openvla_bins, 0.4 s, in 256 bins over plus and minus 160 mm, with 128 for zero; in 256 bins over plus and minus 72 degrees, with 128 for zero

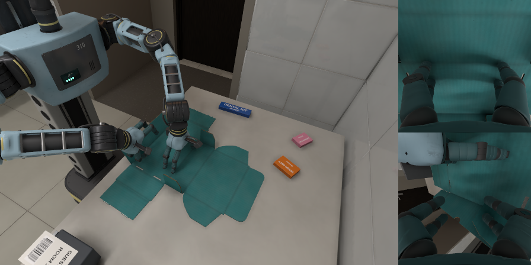R -184 31 806, 34 6 94, -39 92 8, 64, tips 19 -40 124, 19 40 124, -19 40 124, -19 -40 124. L -74 88 842, -3 70 72, -51 61 -61, 112, tips 19 66 131, 19 -66 131, -19 -66 131, -19 66 131. Base. Camera 684, 4 -69 -72

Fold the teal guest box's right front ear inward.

126 128 130 128 128 128 144 128 128 128 128 128 128 128 128 128 128 128 128 128 128 128 128 128 128 231 127 128 128 128 128 128 128 129 128 128 127 129 128 128 128
